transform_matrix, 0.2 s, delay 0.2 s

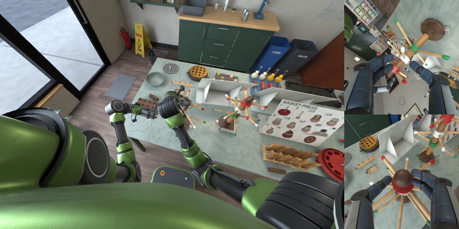R 528 25 348, 57 -49 -66, -65 -76 1, 41, tips 0 -30 145, 12 29 146, -12 29 147. L 443 199 259, 11 -93 -35, 70 32 -63, 34, tips 0 26 145, 12 -25 147, -12 -25 147. Base. Camera 99 16 898, 49 10 -87, 20 -98 0
right matrix: 0.507 -0.647 0.569 0.528 -0.421 -0.762 -0.492 0.025 0.752 0.009 -0.659 0.348; gripper: 0.041; thumb: 0.000 -0.030 0.145; index: 0.012 0.029 0.146; middle: -0.012 0.029 0.147
left matrix: -0.701 0.705 0.108 0.443 0.177 0.318 -0.931 0.199 -0.691 -0.634 -0.348 0.259; gripper: 0.034; thumb: 0.000 0.026 0.145; index: 0.012 -0.025 0.147; middle: -0.012 -0.025 0.147
base: 0.000 0.000 0.000

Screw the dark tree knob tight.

right matrix: 0.652 0.135 0.746 0.526 0.091 -0.991 0.099 0.020 0.753 0.003 -0.658 0.347; gripper: 0.042; index: 0.012 0.028 0.146; middle: -0.012 0.028 0.146
left matrix: -0.702 0.704 0.108 0.443 0.178 0.320 -0.931 0.198 -0.690 -0.634 -0.350 0.259
